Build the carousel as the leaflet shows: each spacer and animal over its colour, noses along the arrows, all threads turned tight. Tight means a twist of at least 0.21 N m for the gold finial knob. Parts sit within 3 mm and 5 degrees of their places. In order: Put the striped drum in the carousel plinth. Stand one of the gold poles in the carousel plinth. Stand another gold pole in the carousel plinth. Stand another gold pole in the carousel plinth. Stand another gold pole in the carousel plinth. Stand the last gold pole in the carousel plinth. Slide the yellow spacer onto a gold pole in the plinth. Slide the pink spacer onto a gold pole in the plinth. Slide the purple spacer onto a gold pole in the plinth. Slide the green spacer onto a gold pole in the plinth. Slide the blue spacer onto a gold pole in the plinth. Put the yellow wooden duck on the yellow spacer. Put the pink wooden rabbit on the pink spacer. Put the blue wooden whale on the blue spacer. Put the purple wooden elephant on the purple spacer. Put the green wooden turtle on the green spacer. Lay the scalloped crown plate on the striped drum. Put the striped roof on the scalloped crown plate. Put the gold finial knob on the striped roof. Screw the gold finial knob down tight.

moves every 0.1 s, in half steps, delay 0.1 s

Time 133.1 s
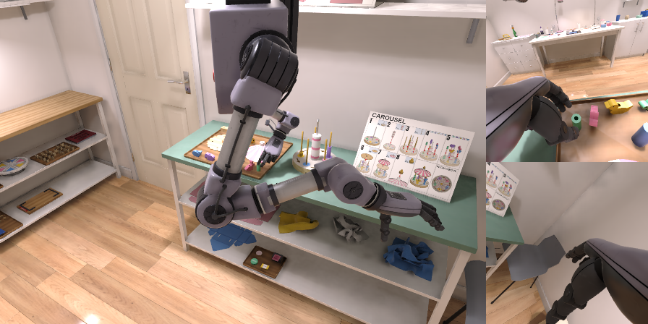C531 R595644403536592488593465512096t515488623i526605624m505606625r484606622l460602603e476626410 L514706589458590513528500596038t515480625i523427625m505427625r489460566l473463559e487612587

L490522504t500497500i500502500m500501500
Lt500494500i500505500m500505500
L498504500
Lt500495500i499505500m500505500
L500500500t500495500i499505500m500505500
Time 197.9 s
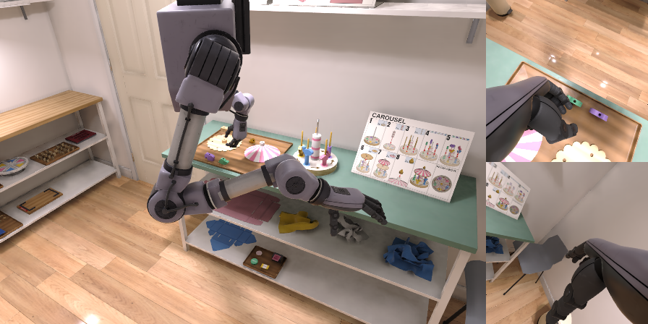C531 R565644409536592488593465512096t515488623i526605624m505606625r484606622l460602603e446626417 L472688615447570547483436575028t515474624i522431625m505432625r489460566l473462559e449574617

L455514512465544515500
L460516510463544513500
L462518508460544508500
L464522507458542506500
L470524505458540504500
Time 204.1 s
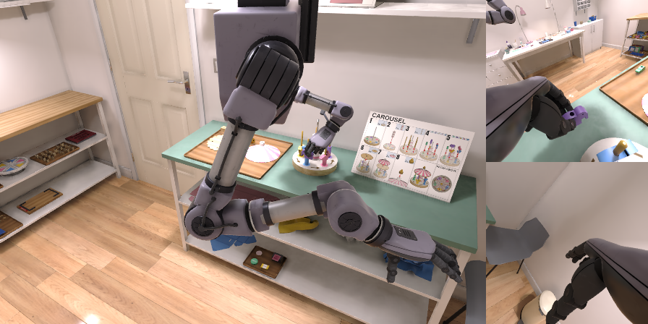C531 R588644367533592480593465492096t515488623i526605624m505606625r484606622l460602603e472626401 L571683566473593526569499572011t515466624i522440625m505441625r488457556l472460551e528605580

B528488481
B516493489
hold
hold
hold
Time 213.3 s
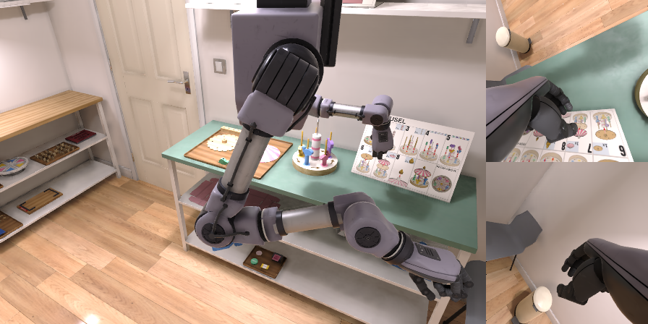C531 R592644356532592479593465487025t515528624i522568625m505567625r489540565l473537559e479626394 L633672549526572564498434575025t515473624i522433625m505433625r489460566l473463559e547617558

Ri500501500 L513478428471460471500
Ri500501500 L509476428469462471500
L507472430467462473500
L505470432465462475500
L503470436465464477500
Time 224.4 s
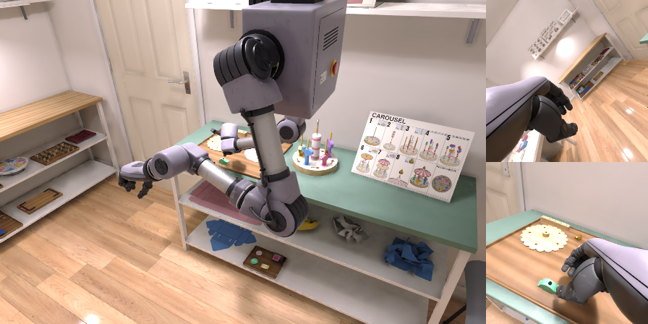C531 R473701606468593519551499586028t515526625i522568625m505568626r489540566l473537560e538633529 L412644453463593507575534444025t515473624i522433625m505433625r489460566l473463559e518626401

hold
hold
hold
hold
R492514502498500502500
R484530503
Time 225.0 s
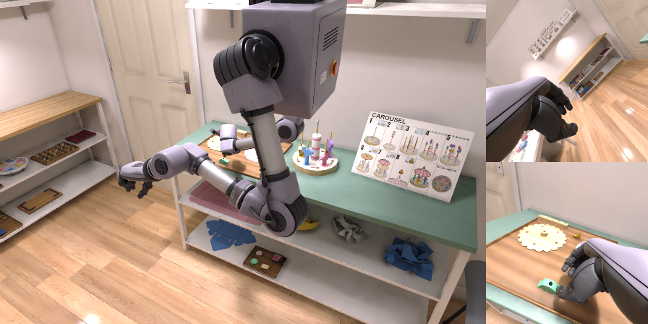C531 R473701607468593520552499585028t515526625i522568625m505568626r489540566l473537560e538633529 L412644453463593507575534444025t515473624i522433625m505433625r489460566l473463559e518626401

R482538507
R486538507
R490532506
R492524504t500503500i500498500m500498500
Rt500506500i500495500m500494500
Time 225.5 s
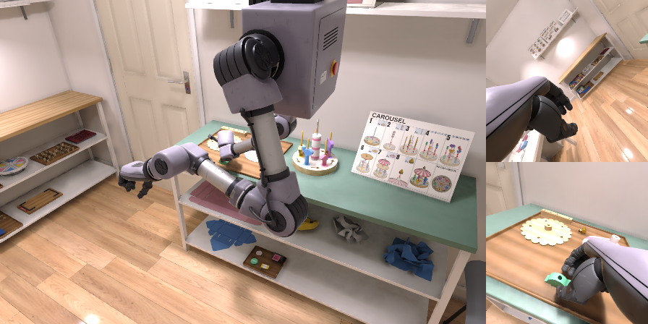C531 R469710608468593519552500585028t515526625i522568625m505568626r489540566l473537560e531631534 L412644453463593507575534444025t515473624i522433625m505433625r489460566l473463559e518626401

hold
R500500500t500505500i499495500m500494500
Rt500505500i499495500m500494500
Rt500505500i499495500m500494500
R500500500t500501500i499494500m500499500
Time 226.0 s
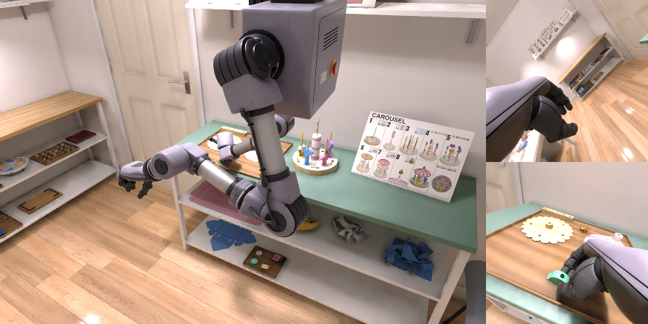C531 R468712608468593519552500585015t515532625i522562626m505561626r489540566l473537560e529631535 L412644453463593507575534444025t515473624i522433625m505433625r489460566l473463559e518626401

Rt500508498i500496499m500496498
Rt502521492i499491496m500491495r500500497l500500498
Rt504533485i499486493m500485492
R500498500t504534484i499484493m500484492r500500497l500500497
R500482500500498500500i499482493m500483491r500500497
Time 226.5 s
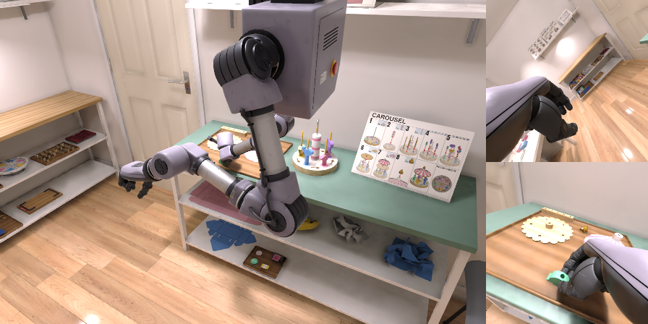C531 R468712608468593519552501585011t515534624i522560625m505559625r489540564l473537558e529631535 L412644453463593507575534444025t515473624i522433625m505433625r489460566l473463559e518626401

R500464502500494500500l500500498
R502452502500478500500r500500497l500500498
R506444504500464500500r500500497l500500498
R512436506500454500500
R514428511500446500500t505532485r500501497l500501498
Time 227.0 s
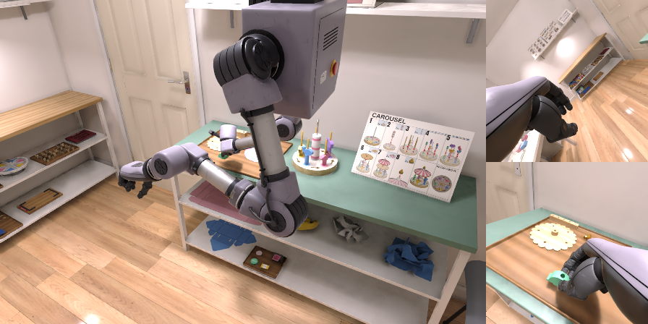C531 R469702608465593514539501592010t515535624i522560625m505559625r489540560l473537555e538633532 L412644453463593507575534444025t515473624i522433625m505433625r489460566l473463559e518626401

R521426513500442500500
R527426513500440500500
R537430516500440500500r500501499l500501498
R545438520500440502500
R555448524500440502500
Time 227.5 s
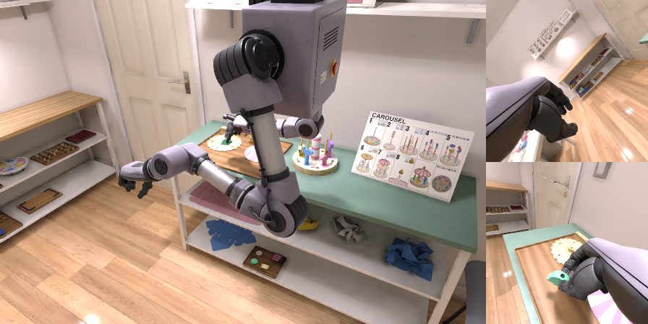C531 R475683611463593495487501599010t515535624i522560625m505559625r488541557l473539553e560633538 L412644453463593507575534444025t515473624i522433625m505433625r489460566l473463559e518626401

R561460526500442500500
R565470527500442500500r500501499l500501499
R571476529500440500500
R573486529498442500500
R573492529498446500500
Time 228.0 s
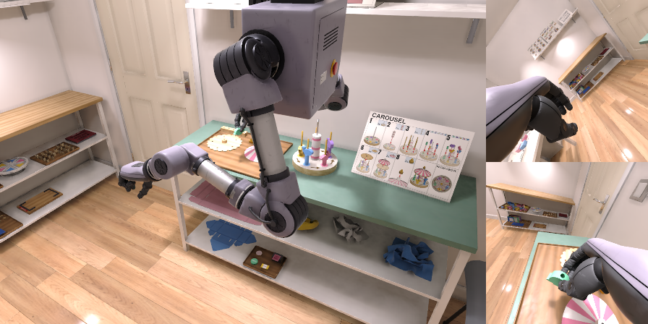C531 R492673617471593476436500577010t515535624i522560625m505559625r488543556l472540551e590614566 L412644453463593507575534444025t515473624i522433625m505433625r489460566l473463559e518626401

R569494527498450500500
R567494525500450500500
R567494523500450500500
R573494521500446498500
R575492517500444500500
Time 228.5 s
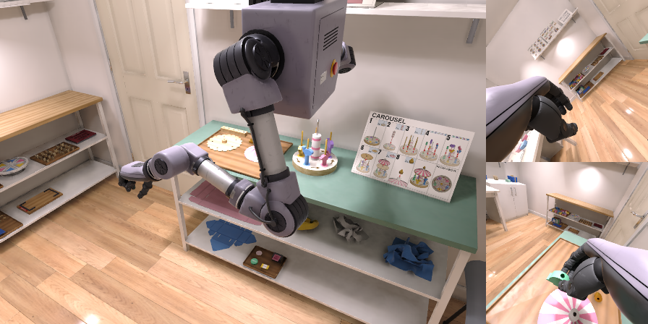C531 R510671622486593465407500537010t515535624i522560625m505559625r488543555l472540551e597585589 L412644453463593507575534444025t515473624i522433625m505433625r489460566l473463559e518626401

R576492513498442500500
R576494509498442500500
R580494505498442500500
R580494501498442498500
R580496497500440498500
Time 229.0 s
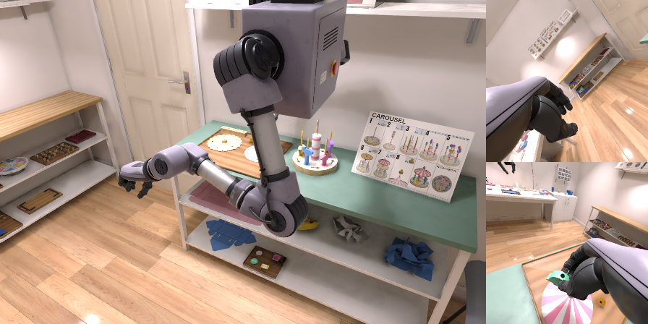C531 R531669624505593463401498484010t515535624i522560625m505559625r488543555l472540551e592582594 L412644453463593507575534444025t515473624i522433625m505433625r489460566l473463559e518626401

R578496493500442498500
R578496491500444496500
R581496487500442496500
R581496485498440498500
R581496483498442498500
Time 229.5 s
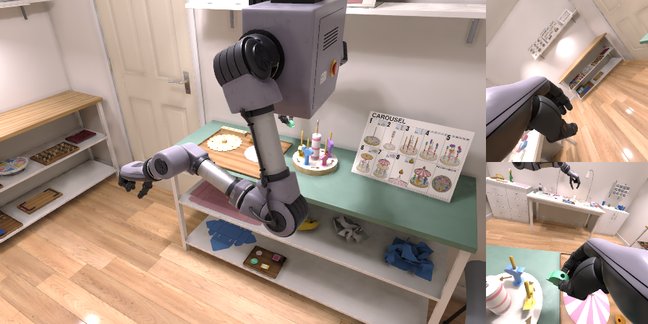C531 R552668622523593472424499435010t515535624i522560625m505559625r488543555l472540551e591582595 L412644453463593507575534444025t515473624i522433625m505433625r489460566l473463559e518626401

R579498483500442496500
R577498485500444496500
R571500487500450498500
R563502489500456498500
R546504490500466498500
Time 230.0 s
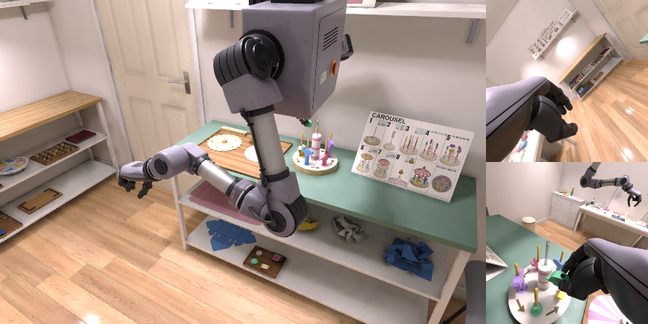C531 R573667618534593487468499405010t515535624i522560625m505559625r488543555l472540551e595576595 L412644453463593507575534444025t515473624i522433625m505433625r489460566l473463559e518626401

R530504493500478498500
hold
R502500500500498500500
hold
hold
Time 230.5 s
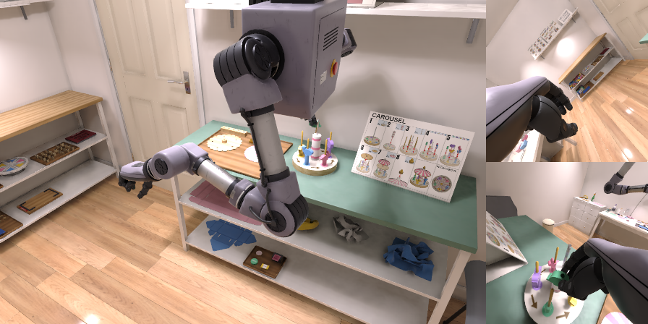C531 R580668617536593494485499401010t515535624i522560625m505559625r488543555l472540551e597573595 L412644453463593507575534444025t515473624i522433625m505433625r489460566l473463559e518626401

R512498512498496500500
R523498523496492502500
R517506517
R506514506498496500500
R500514500
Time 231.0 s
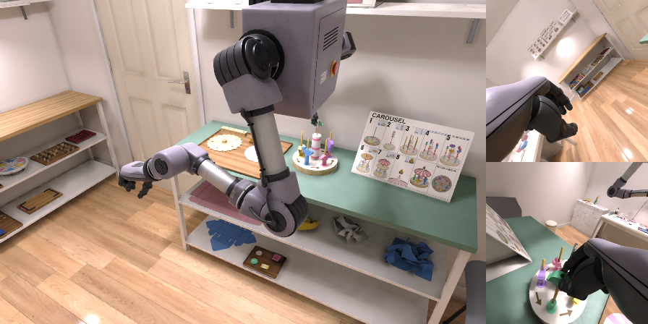C531 R583668620536593493489497401010t515535624i522560625m505559625r488543555l472540551e597576594 L412644453463593507575534444025t515473624i522433625m505433625r489460566l473463559e518626401

R500512500
R502510500
R500510500
hold
hold
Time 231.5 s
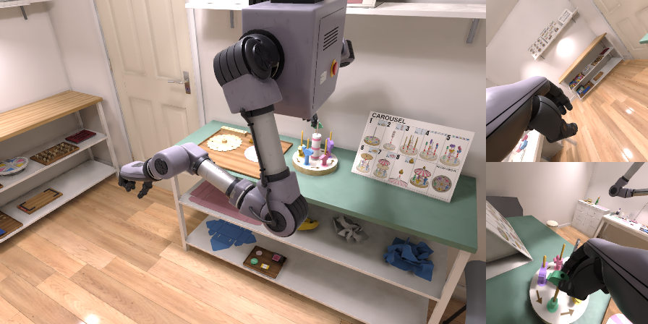C531 R583672620536593493490497401010t515535624i522560625m505559625r488543555l472540551e596583591 L412644453463593507575534444025t515473624i522433625m505433625r489460566l473463559e518626401

hold
hold
R500520502
R500542502
R498562500
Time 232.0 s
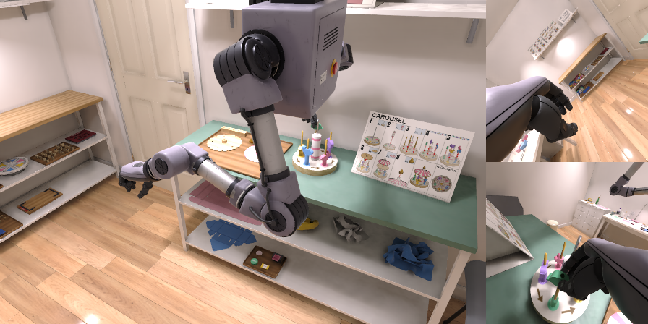C531 R583675621536593493490497401010t515535624i522560625m505559625r488543555l472540551e595585590 L412645453463593507575534444025t515473624i522433625m505433625r489460566l473463559e518626401

R500570504
R498570504
R498564502
R498548502
R498532502t504525490i499486495m500487494
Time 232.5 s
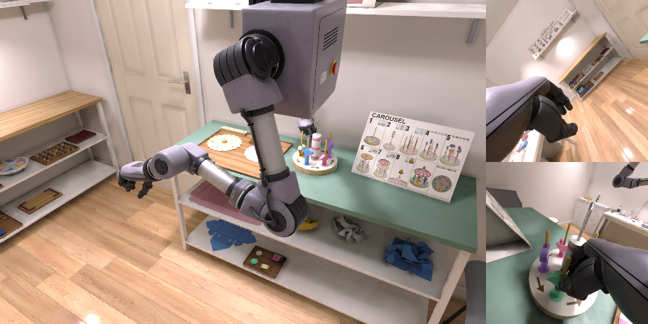C531 R583692621536593492489496401010t515535624i522560625m505559625r488543555l472540551e579606584 L412644453463593507575534444025t515473624i522433625m505433625r489460566l473463559e518626401

R498516500t501509497i500495498m500495498
R500506500t500499500i500501500m500501500
hold
R500500500i500501500m500501500
Rt500500499i500501500m500501500
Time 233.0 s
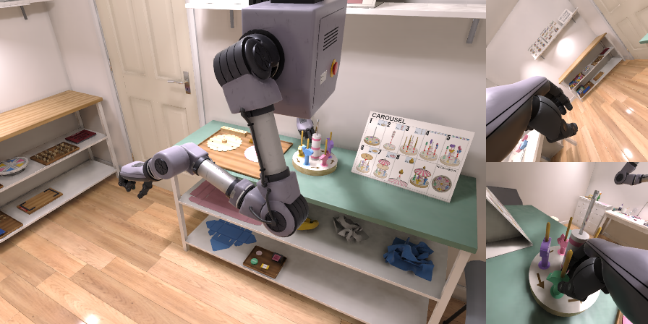C531 R583695621536593493490497401014t515533625i522562626m505561626r488543555l472540551e573608584 L412644453463593507575534444025t515473624i522433625m505433625r489460566l473463559e518626401

Rt500498500i500503500m500503500
Rt500493500i501507500m500507500r500499503l500499502
Ri501505500m500506499r500498506l500499504
Rt500496500i500502500m500503500r500497507l500499505
R498496500r500498506l500499505
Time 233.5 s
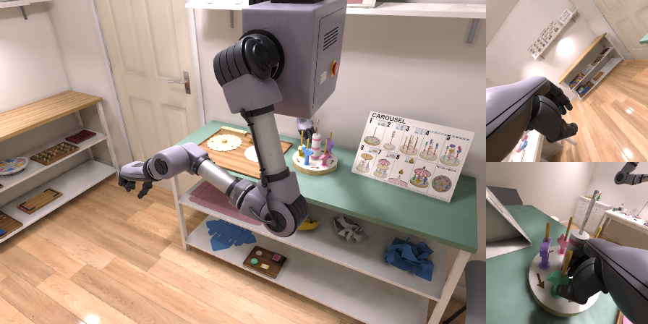C531 R583695621536593493490497401026t515527624i522568626m505567625r488541559l473539553e573608584 L412644453463593507575534444025t515473624i522433625m505433625r489460566l473463559e518626401

R492480502r500499505l500499504
R484458505500502500500t500499500i500501500m500501500l500499504
R475438517500508500500t500495500i500505500m500505500
R467426527500518500500t500492500i501508500m500508500
R445422532500532502500t500491500i501508500m500508500
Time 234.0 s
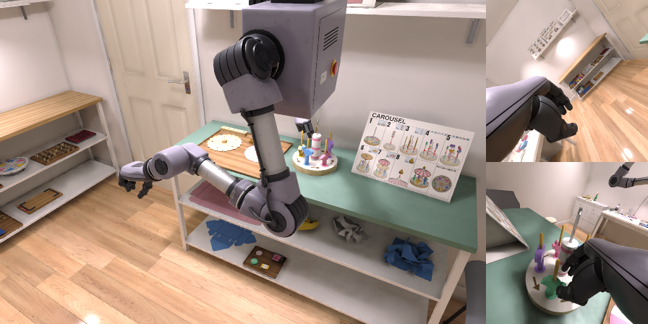C531 R578685623536593492486497401031t515524624i523570626m505570626r489540565l473538559e580604585 L412644453463593507575534444025t515473624i522433625m505433625r489460566l473463559e518626401

R423430527500542504500t500494500
R408468500502546504500
R399506468502548502500
R408540442500546502500
R419560433502546504500
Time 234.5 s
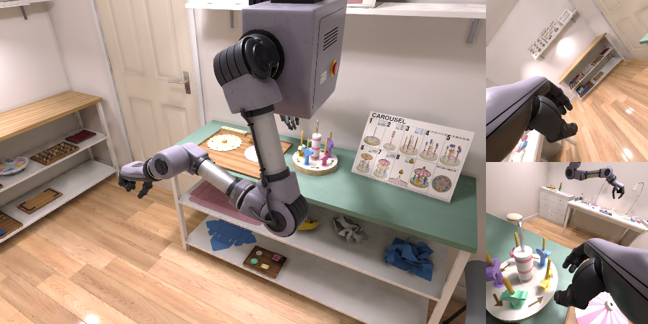C531 R556676622530594481450498413045t515517624i523577626m505577626r489540566l473538560e582596591 L412645453463593507575534444025t515473624i522433625m505433625r489460566l473463559e518626401

R427570427502548504500
R435570425502548504500
R441562432504542504500
R446554438504538502500
R456532450502530502500
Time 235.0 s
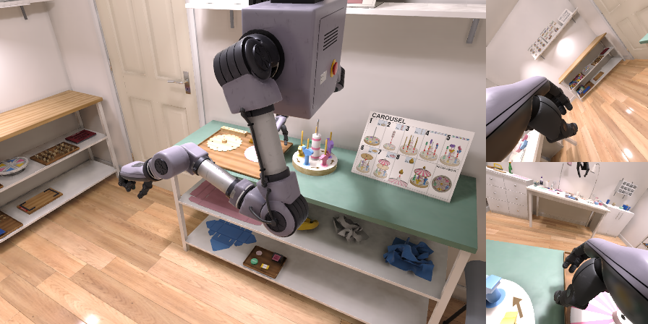C531 R538693603518595473420499440045t515517624i523577626m505577626r489540566l473538560e587604581 L412644453463593507575534444025t515473624i522433625m505433625r489460566l473463559e518626401

R465514465502522502500
R481504481502512502500
hold
R498500500
hold
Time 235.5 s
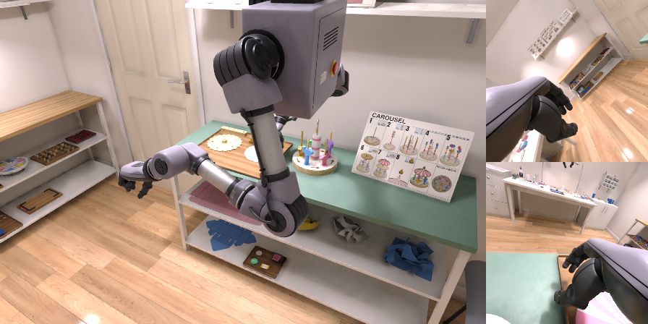C531 R532696596514595472413499451045t515517624i523577626m505577626r489540566l473538560e590607575 L412644453463593507575534444025t515473624i522433625m505433625r489460566l473463559e518626401

hold
B503501498
B507503493
B512506488
B517509482
B523511477
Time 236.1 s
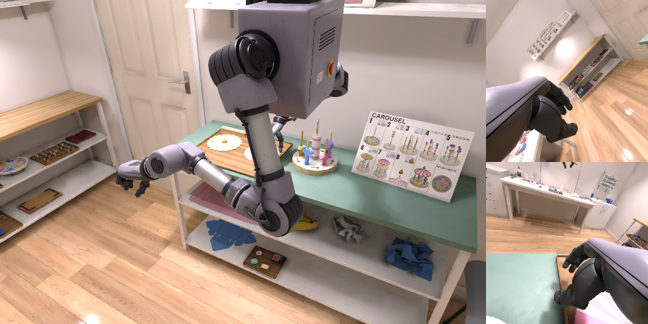C531 R531696596513595472412498453045t515517624i523577626m505577626r489540566l473538560e589607574 L409645456463593508574534442025t515473624i522433625m505433625r489460566l473463559e514626402

B528513472
B532515468
R500500500 B536517464
B541519459
B544520456
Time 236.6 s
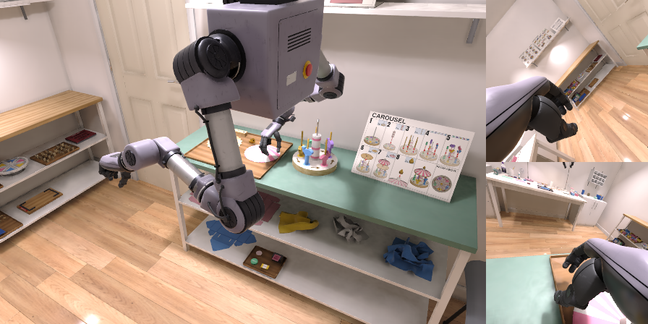C531 R527696597510595471407498463045t515517624i523577626m505577626r489540566l473538560e583607569 L390645471464593512567534434025t515473624i522433625m505433625r489460566l473463559e488626406

B549522451
B553523448
B554524446
B557525442
B561527439
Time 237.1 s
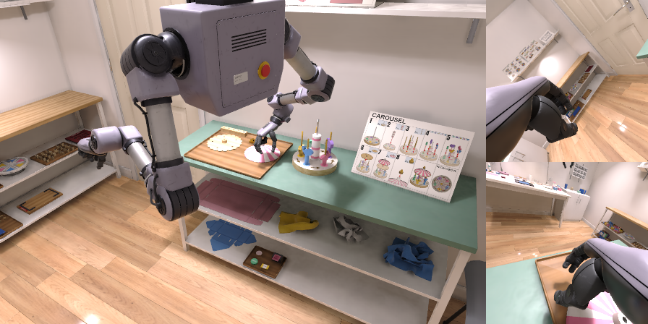C531 R521696600504595469402498481045t515517624i523577626m505577626r489540566l473538560e570607562 L363645502467593518554534423025t515473624i522433625m505433625r489460566l473463559e447626419

B564528437
B566528435
B566528434
B567529433
B567529433
